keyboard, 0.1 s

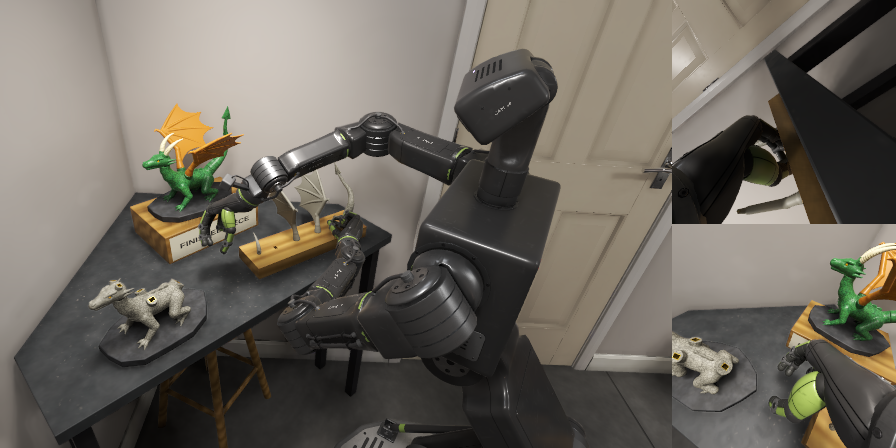R -237 635 834, -16 91 -38, -82 9 57, 40, tips 15 19 124, 23 74 125, 6 74 125, -10 40 66, -21 39 60. L 49 712 1078, -61 6 79, -79 0 -62, 5, tips 15 -36 125, 24 -56 126, 7 -56 125, -10 -40 61, -21 -40 55. Base. Camera 771, 4 55 83, 100 -8 0

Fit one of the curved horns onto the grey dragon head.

L> x5 ring 0 0 -3 little 0 0 -2
